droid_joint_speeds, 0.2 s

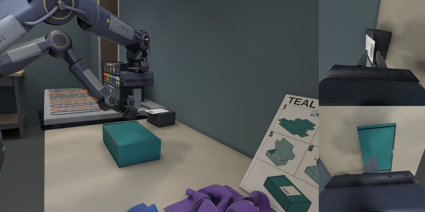R joints -19 57 9 55 -27 78 -57, 597 -18 183, 2 0 -100, -100 2 -2, 0. L joints 5 64 0 80 12 -41 63, 760 239 82, 95 13 -29, -29 -4 -96, 26. Torso joints 509. Base. Camera 321 -686 350, 47 85 -23, 88 -47 4

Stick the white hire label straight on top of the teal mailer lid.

[0.00, 0.00, 0.00, -0.01, 0.00, 0.01, -0.01, 1.00, 0.00, 0.09, -0.01, -0.23, 0.03, 0.14, -0.03, 0.76, 0.000, 0.000, 0.000, 0.00]
